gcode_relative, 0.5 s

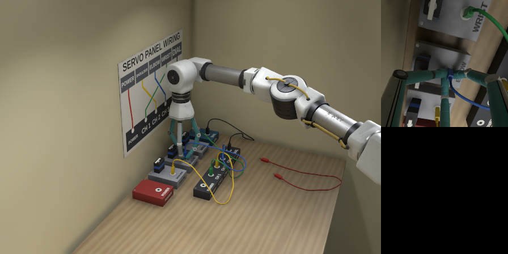R 702 -578 804, -3 2 -100, -89 45 4, 5, tips 0 1 196, 3 16 199, -7 5 200. Base. Camera 394 702 1587, 19 -87 -46, -98 -22 1

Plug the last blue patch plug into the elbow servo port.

G91 G1 X0.7 Y0.8 Z2.4 A0.0 B0.0 C0.0 S6.8
M100 (thumb) 0.0 -17.5 8.2
M100 (index) 18.4 29.1 6.4
M100 (middle) -12.5 8.1 1.0
